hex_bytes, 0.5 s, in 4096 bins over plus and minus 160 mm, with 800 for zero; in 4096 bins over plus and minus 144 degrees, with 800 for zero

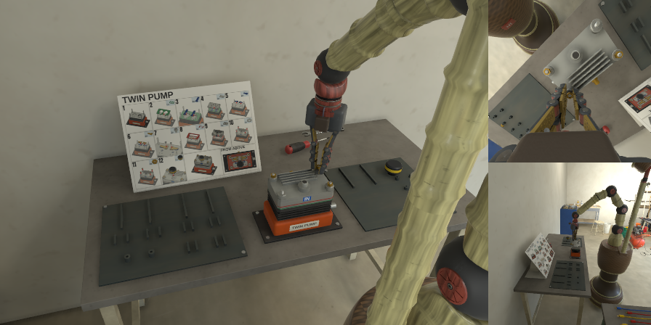R 205 609 840, 0 100 1, -91 0 41, 12. Base. Camera 1582, 0 59 81, 100 0 0

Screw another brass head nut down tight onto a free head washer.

7F582B8048058009ACF27800800800
